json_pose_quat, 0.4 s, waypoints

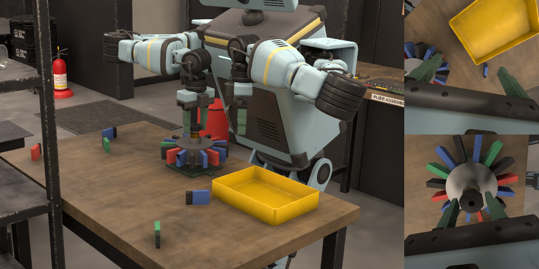R 293 -29 133, 0 -1 -100, -100 2 0, 52. L 309 189 205, 0 0 -100, 68 73 0, 110. Base. Camera 1363 1268 682, -61 -72 -32, -77 64 2
{"right": {"position": [0.293, -0.029, 0.133], "rotation": [0.001, 0.702, -0.713, 0.003], "gripper": 0.052}, "left": {"position": [0.309, 0.189, 0.205], "rotation": [0.002, 0.367, 0.930, 0.000], "gripper": 0.110}, "base": [0.000, 0.000, 0.000]}

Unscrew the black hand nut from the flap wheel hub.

{"right": {"rotation": [0.002, 0.439, -0.899, 0.002]}}
